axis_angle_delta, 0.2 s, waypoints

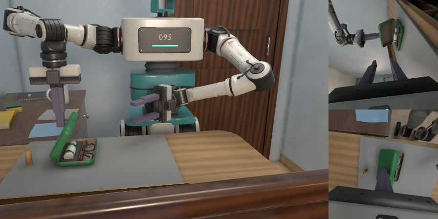R 437 -347 120, 0 -1 -100, -4 100 -1, 0. L 382 -127 123, 70 -71 0, 0 0 -100, 50. Base. Camera 1250 -148 401, -95 13 -29, 13 99 0

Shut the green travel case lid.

right position: -0.1 1.6 -0.7; rotation: 0.99 -0.14 0.03 0.2
left position: 0.0 0.0 0.0
base: 0.0 0.0 0.0
